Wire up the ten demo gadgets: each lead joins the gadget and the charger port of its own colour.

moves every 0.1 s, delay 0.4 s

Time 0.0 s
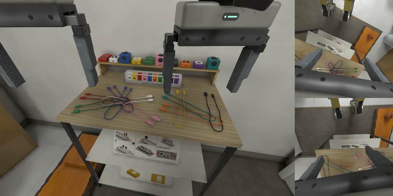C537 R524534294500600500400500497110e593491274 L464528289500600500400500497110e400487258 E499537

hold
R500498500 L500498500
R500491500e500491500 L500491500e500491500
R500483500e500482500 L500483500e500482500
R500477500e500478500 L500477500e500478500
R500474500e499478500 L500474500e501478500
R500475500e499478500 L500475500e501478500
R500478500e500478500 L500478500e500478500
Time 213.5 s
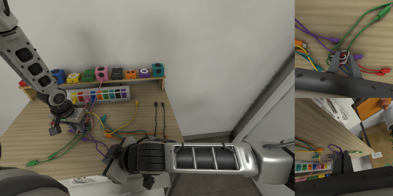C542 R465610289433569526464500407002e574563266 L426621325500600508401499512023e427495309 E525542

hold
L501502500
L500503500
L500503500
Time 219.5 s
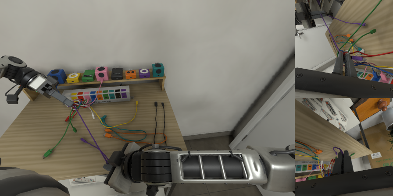C542 R468610284433569526464500407002e576565264 L428589331575564483454569555007e383522276 E525542

R502501497
R504501495
R505501494
R505501493499500499500
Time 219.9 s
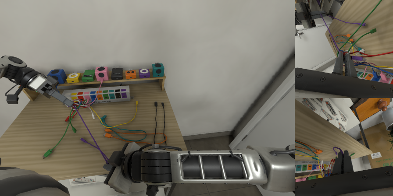C542 R468610284433569526464500407002e577565264 L428589331575564483454569555007e383522276 E525542

R505502493
R505502493
R506502492
R506502491e505498499
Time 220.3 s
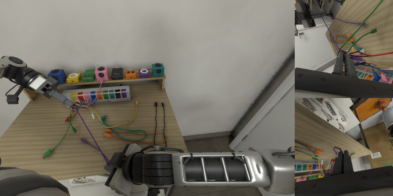C542 R469610283433569526464500407002e578565263 L428589331575564482454570555007e383522276 E525542

R506503491
R507503491
R500500500500500500500 L500500500500500500500
R498501501
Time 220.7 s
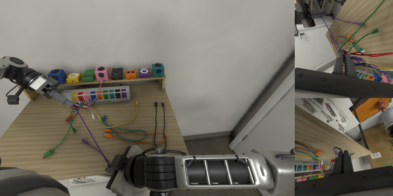C542 R470610282433569527464500407002e579565263 L429589331575563482455570555007e383522277 E525542

hold
hold
hold
hold
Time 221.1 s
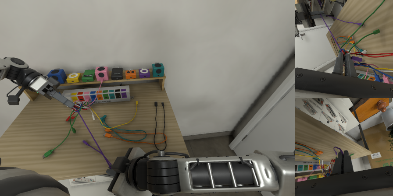C542 R470610281433569527464501407002e579565263 L429590330575563480456571555007e383522277 E525542

R501501499499499499500
hold
hold
L498500501502500501500
